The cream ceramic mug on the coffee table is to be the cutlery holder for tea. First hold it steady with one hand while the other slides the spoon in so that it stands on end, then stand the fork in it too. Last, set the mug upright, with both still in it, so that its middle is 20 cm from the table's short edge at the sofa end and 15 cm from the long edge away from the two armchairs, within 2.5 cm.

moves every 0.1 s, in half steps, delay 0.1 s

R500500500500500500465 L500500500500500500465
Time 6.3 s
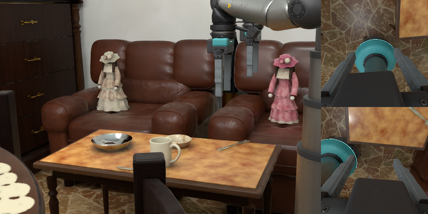C513 R575561601500600499538500592080e640481602 L542563536500600499538500592080e579507480

R491496500502500504500 L497498499503502501500
R479492502505500509500 L493494495505508506500
R454482503507500519500 L484486490513518511500
R426470505512500532500 L474476489521528518500
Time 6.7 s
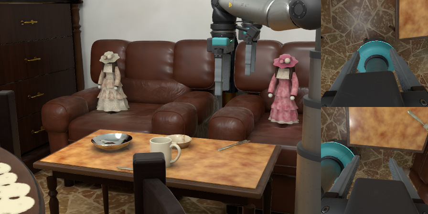C513 R572560601496600502538500592057e639481602 L541562535497600503542499591058e579508479

R406460506517502541500 L468470485526534525500
R396456509519502544500 L466466482528538528500
R392452509520502546500 L466462482531540529500
R390450510520502546500 L464460483531540529500
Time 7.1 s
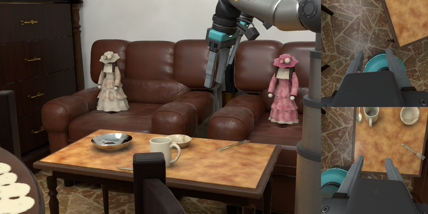C513 R548550603463591516539500592045e638486599 L533555531481594528568492572045e579508457

R396452509520502543500 L464460483531540529500
R403454508520500542500 L463460481531540529500
R424464506515500533500 L468462483530540527500
R450476504509500522500 L472464485528536524500
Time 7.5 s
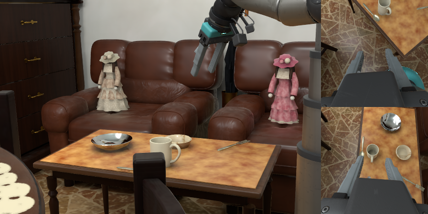C513 R528541605438574527540500592045e633493592 L525546528475580555588495547045e574502436

R474488502505500513500 L477472487522528520500
L484480490516518514500
R500500500 L493490495508510507500
hold
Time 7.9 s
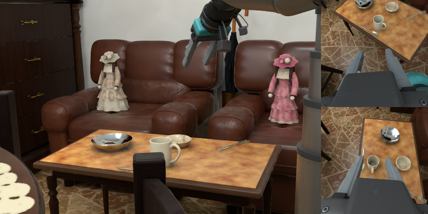C513 R524539605434570529540500592045e632494591 L522541525477570568595500532045e569495426

hold
hold
R500504500 L501502502
R500508500e500508500 L500508500e500508500
R500516500e500516500 L500516500e500516500
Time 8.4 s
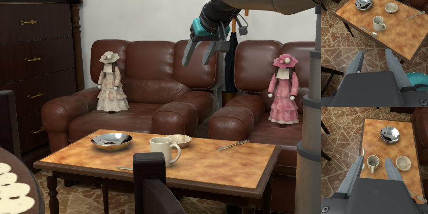C513 R524539605434570529540500592045e632494591 L522541525477570568595500532045e569495426

R500522500e501524502 L500524500e500524500
R500530500e501532502 L500530500e500532500
R500538500e500538500 L500538500e500538500
R500544500e501542497 L500544500e500540500
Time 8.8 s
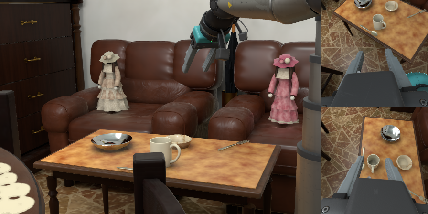C513 R524545605434570529540500592045e632501591 L522548525477570568595500532045e569502426

R500552500e500544496 L500550500e501542502
R500548500e501542497 L500548500e501542502
R500546500e502542499 L500546500e500542500
R500542500e502542499 L500542500e500542500
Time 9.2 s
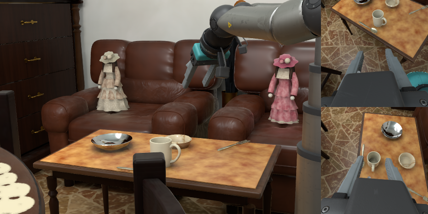C513 R524556605434570529540500592045e632511590 L522558525477570568595500532045e569511427

R502542499e500542500 L500540500e500542500
R500540500e501542502 L500540500e500542500
R500542500e500542500 L500542500e500542500
R500540500e500540500 L500540500e500540500
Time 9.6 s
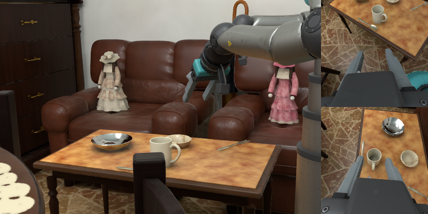C513 R524565605434570529540500592045e632520590 L522567526477570568595500532045e569521427

R500538500e501540502 L500538500e500540500
R500542500e501542502 L500542500e500542500
R500540500e500542500 L500540500e500542500
R500542500e502542499 L500542500e500542500
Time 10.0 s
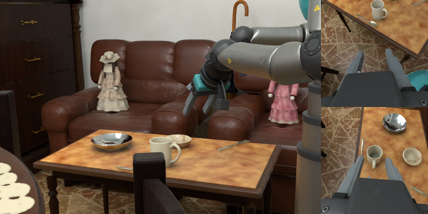C513 R524574605434570529540500592045e632529590 L522576526477570568595500532045e569530427

R500542500e500542500 L500542500e500542500
R500544500e500542500 L500544500e500542500
R500542500e500542500 L500542500e500542500
R500540500e500542500 L500540500e500542500
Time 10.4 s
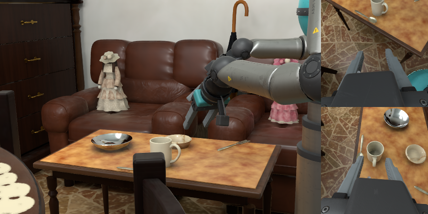C513 R524582605434570529540500592045e632536590 L522584526477570568595500532045e569536427

R500540500e500542500 L498540501e500542500
R500544500e500542500 L500544500e500542500
R500542500e500542500 L500542500e500542500
R500542500e500542500 L500542500e502542499
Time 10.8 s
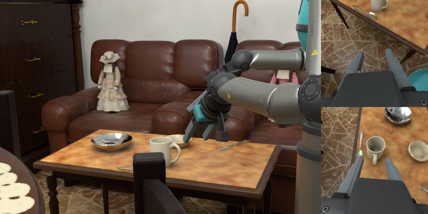C513 R524592605434570529540500592045e632547590 L522594526477570568595500532045e569548427

R500540500e500542500 L500540500e500540500
R500540500e500540500 L500540500e500540500
R500540500e501540502 L500540500e500540500
R500542500e500542500 L500542500e500542500
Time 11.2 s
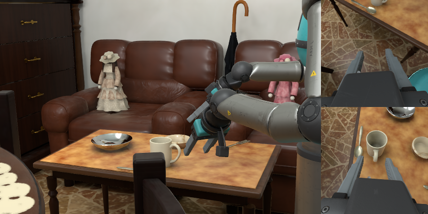C513 R524600605434570529540500592045e632554590 L522602526477570568595500532045e569555427

R500540500e500542500 L500542500e500540500
R500540500e500540500 L499540498e500540500
R500540500e501540502 L499540498e500540500
R500540500e501540502 L500540500e500542500
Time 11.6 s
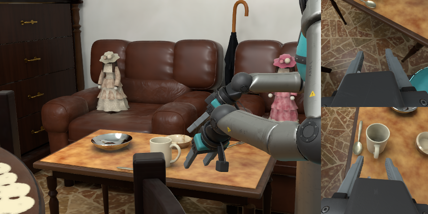C513 R524610605434570529540500592045e632565590 L522612525477570568595500532045e569566427

R500538500e501542502 L501538502e500542500
R500534500e501540502 L500532500e499540498
R500528500e502536504 L500528500e499538498
R500520500e501526502 L500520500e499526498
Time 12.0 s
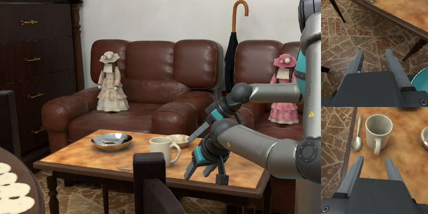C513 R524618605434570529540500592045e632573591 L522620525477570568595500532045e569574426

R500512500e500514500 L500512500e500514500
Re500504500
hold
hold
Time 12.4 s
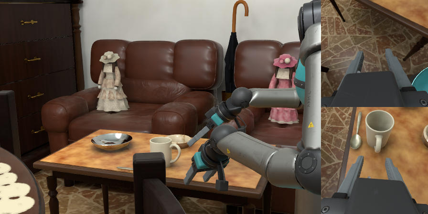C513 R524620605434570529540500592045e632575591 L522622525477570568595500532045e569576426

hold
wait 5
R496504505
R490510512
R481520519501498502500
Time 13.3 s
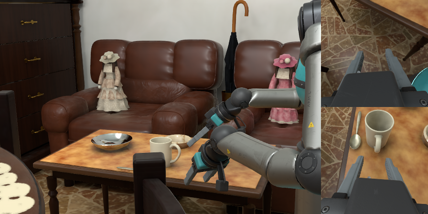C513 R523621606434570529540500592045e631575591 L522622525477570568595500532045e569576426

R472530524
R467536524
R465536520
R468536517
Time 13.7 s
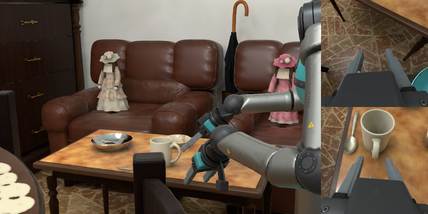C513 R518627611433569528539500592045e626576591 L522622525477570568595500532045e569576426

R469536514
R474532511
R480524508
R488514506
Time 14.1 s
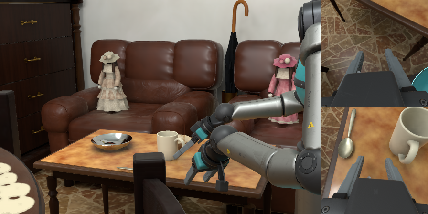C513 R511635614433569528539500592045e617578589 L522622525477570568595500532045e569576426

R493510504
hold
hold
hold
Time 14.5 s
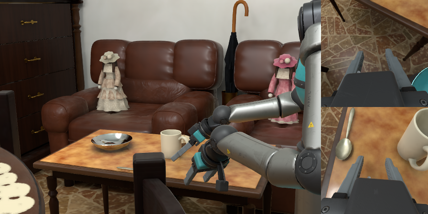C513 R510636614433569528539500592045e615578589 L522622525477570568595500532045e569576426

R506494499
R512486498
R523476497
R533468499
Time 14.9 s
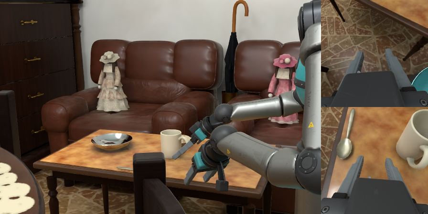C513 R513633614433569528539500592045e619578590 L522622525477570568595500532045e569576426

R542462507502502499500
R544462520502508499500
R545470542502516499500
R543478561501522497500
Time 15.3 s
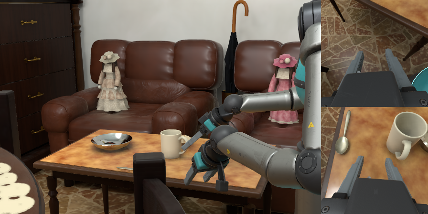C513 R522625618436569533545499589045e628575592 L522622525477570568595500532045e569576426

R531492563499520498500
R513506554498514501500
R493522542498508501500
R478532527
